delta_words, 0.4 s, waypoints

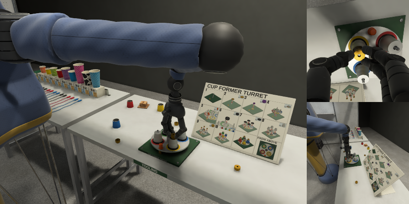R 93 587 933, 0 100 0, -69 0 73, 15, tips 0 -19 176, 15 18 177, -15 18 178. Base. Camera 710, -1 40 91, 100 2 0

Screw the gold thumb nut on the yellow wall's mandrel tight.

R left 2 cw 45 close 14t500529485i500478490m500475489 B500500500
